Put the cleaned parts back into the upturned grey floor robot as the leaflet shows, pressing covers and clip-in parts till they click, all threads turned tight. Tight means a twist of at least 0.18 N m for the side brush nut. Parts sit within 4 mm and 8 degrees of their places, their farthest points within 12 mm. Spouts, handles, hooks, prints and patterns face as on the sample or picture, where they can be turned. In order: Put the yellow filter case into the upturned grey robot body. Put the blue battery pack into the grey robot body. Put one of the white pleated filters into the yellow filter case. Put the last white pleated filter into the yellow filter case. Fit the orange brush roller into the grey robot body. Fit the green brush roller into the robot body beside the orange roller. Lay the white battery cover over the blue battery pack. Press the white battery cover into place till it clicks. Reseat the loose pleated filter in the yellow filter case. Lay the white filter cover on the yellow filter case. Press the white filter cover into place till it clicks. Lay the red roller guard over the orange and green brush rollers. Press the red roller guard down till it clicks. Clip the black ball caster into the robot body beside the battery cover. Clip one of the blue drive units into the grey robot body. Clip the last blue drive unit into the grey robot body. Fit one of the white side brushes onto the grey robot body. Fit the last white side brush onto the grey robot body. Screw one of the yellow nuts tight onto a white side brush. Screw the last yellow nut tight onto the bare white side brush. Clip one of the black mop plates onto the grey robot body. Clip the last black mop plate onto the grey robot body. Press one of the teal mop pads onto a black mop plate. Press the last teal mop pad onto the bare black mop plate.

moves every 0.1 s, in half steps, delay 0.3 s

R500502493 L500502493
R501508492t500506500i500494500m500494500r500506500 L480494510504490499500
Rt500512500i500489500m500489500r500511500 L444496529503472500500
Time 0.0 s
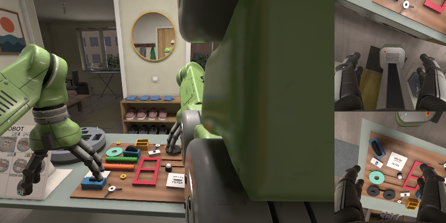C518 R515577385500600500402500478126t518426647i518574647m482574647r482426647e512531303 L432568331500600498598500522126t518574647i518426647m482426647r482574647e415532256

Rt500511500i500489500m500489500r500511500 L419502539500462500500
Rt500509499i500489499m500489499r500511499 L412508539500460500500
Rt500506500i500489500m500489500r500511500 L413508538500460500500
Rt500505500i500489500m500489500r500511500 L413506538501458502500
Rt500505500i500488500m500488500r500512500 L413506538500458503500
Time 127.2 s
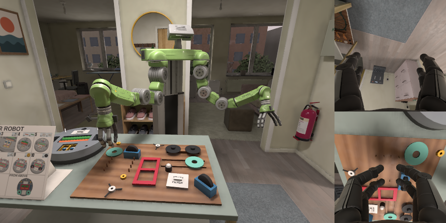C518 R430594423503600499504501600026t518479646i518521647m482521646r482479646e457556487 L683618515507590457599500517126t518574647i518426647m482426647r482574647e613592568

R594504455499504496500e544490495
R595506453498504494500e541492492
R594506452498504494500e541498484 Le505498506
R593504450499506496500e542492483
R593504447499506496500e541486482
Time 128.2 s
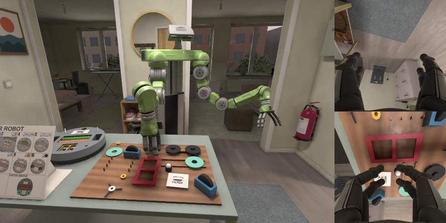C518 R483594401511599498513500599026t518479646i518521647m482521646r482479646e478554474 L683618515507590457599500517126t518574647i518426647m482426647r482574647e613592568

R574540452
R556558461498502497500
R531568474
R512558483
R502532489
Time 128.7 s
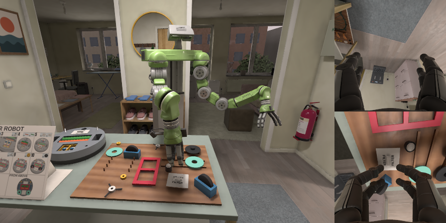C518 R506599389515599498518499598026t518479646i518521647m482521646r482479646e489552464 L683618515507590457599500517126t518574647i518426647m482426647r482574647e613592568

hold
hold
hold
R501528492
R501550492
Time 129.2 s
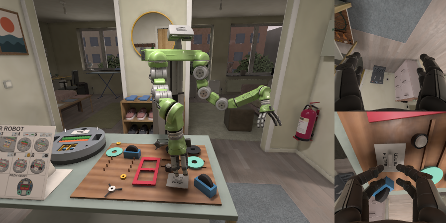C518 R509608388516599497518501598026t518479646i518521647m482521646r482479646e491556463 L683617515507590457599500517126t518574647i518426647m482426647r482574647e613592568

R501554492
R500544490
R498526491
R500514493
hold
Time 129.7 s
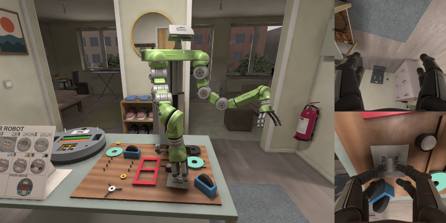C518 R509616388516599497518500598026t518479646i518521647m482521646r482479646e491559464 L683618515507590457599500517126t518574647i518426647m482426647r482574647e613592568

hold
Rt500502500i500499500m500498500r500502500
Rt500508500i500493500m500492500r500508500
Rt500501500i500499500m500499500r500502500
Rt500504499i500492498m500494498r500507498
Rt500507497i500486496m500489496r500512496
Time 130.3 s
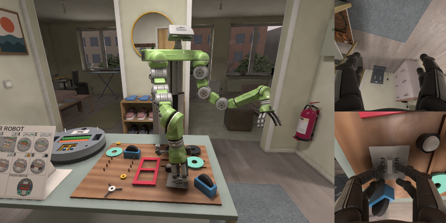C518 R509617388515599497518501598025t518480646i518520646m482521646r482479646e491559464 L683618515507590457599500517126t518574647i518426647m482426647r482574647e613592568

Rt500509497i500485496m500487495r500513495
R498504491m500490497
R500476493i500491497
R497442492t500506498i500491497m500496499r500504499
R489418496t500504500i500495499m500500501r500500501
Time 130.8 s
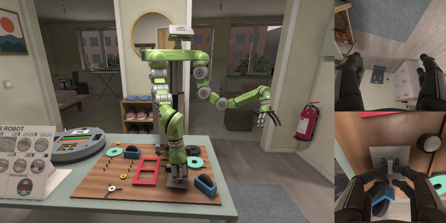C518 R509617388515599496518501598008t518488644i518512644m482509643r482493643e491560464 L683618515507590457599500517126t518574647i518426647m482426647r482574647e613592568

R478412501503502500500t500503499i500497499m500501501r500499501
R464426509503506500500t500504499i500495498m500499500r500501500
R454446512503512500500t500505498i500493498m500497499r500503499
R453470510502522499500t500506498i500492497m500496498r500504498
R460486507500532500500t500506497i500490496m500495498r500505498
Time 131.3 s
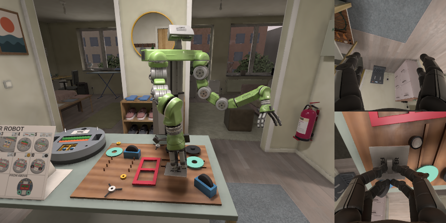C518 R507601389515599496519501598008t518488646i518511645m482508644r482493644e490554464 L683618515507590457599500517126t518574647i518426647m482426647r482574647e613592568

R460496510503536500500
R456498511503538500500t500508497i500489496m500494498r500506498
R444502515501538502500t500507498i500491497m500496499r500504499
R436506518501538502500t500506498i500492497m500497499r500503499
R432506519502538499500t500506498i500490496m500496498r500504498
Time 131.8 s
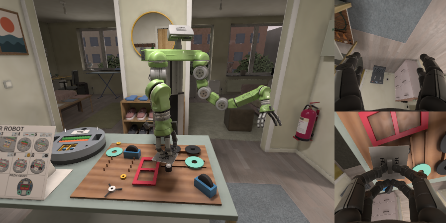C518 R495591393515599493541500591007t518488645i518511645m482507643r482494643e484555468 L683617515507590457599500517126t518574647i518426647m482426647r482574647e613592568

R432504519502538499500t500507497i500489495m500494497r500506497e475506534
R432506519503536500500t500505498i500493497m500498499r500502499e479500536
R432506519501536502500t500504499i500494498m500499500r500501500e480498537 Le503496508
R432508519501538502500t500502499i500496499m500502501r500498501e480498537 Le505502506
R434506519503538500500
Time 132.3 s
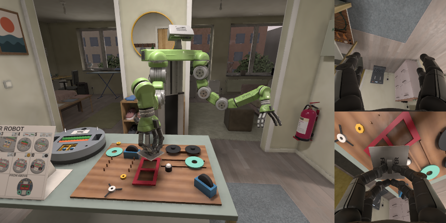C518 R478591399512599488571500571007t518488646i518511645m482506644r482494644e477560475 L683617515507590457599500517126t518574647i518426647m482426647r482574647e613592568

R434504519502538499500
R432506519500538500500t500504499i500495498m500499500r500501500e482496533 Le505500506
R432506519501538502500
R432506519501536502500
R432506519500536500500
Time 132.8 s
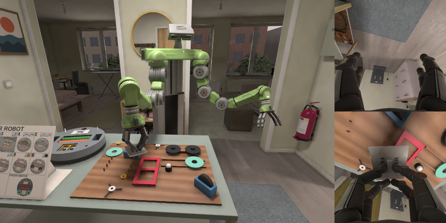C518 R460591406507599486591500541008t518488646i518512646m482508645r482492644e470562481 L683617515507590457599500517126t518574647i518426647m482426647r482574647e613592569

R432506519500538500500
R432506519503538500500
R432506519503538500500
R432504519501538502500
R432504519500538500500
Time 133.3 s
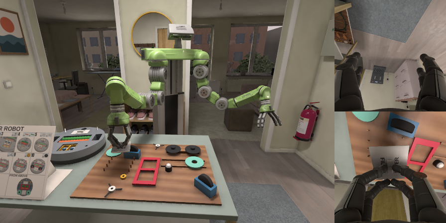C518 R441591413501599484600500507008t518488646i518512646m482508645r482493645e464563486 L683617515507590457599500517126t518574647i518426647m482426647r482574647e613592568

R432506519500538500500
R430506520501536502500
R430506520501536502500
R430506517500538500500
R430504517500538500500
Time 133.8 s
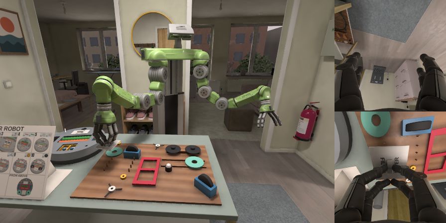C518 R423591419496599485596499471008t518488646i518512646m482508645r482493645e456564488 L683618515507590457599500517126t518574647i518426647m482426647r482574647e613592568

R432504519501538502500
R432506519501538502500
R430506520500538500500
R429506519500538500500
R429506519501536502500
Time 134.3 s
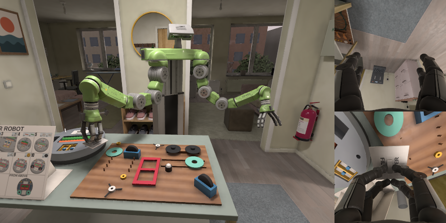C518 R404591426491599488580500439008t518488646i518512646m482508645r482493645e448564488 L683617515507590457599500517126t518574647i518426647m482426647r482574647e613592568

R429506519501536502500
R432504519500538500500
R430504517500538500500i500494498m500499499r500502499
R430504517501538502500m500499500r500501500
R433506518500538503500t500504498
